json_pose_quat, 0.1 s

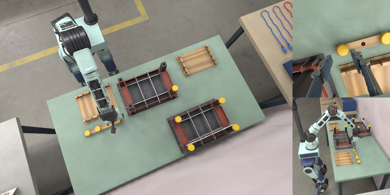R 553 52 899, 0 1 -100, -1 -100 -1, 54. Base. Camera 723 160 2031, -20 10 -98, 38 92 2
{"arm": {"position": [0.553, 0.052, 0.899], "rotation": [0.006, -1.000, 0.007, -0.002], "gripper": 0.054}, "base": [0.000, 0.000, 0.000]}

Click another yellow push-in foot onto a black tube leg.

{"arm": {"position": [0.548, 0.046, 0.895], "rotation": [0.004, -1.000, 0.008, 0.000]}}
